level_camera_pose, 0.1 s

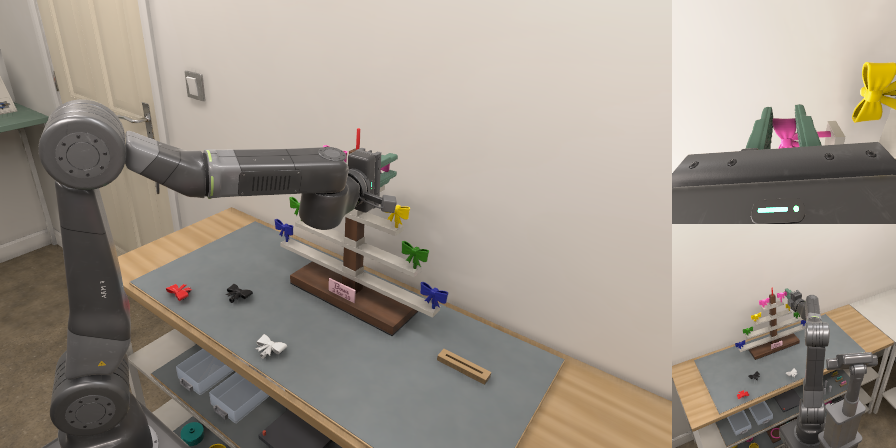R 118 380 955, 60 0 80, 2 100 -1, 26. Base. Camera 773, 1 48 88, 100 -2 0
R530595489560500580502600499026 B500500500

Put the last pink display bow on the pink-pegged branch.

R530596489560500580502600499020
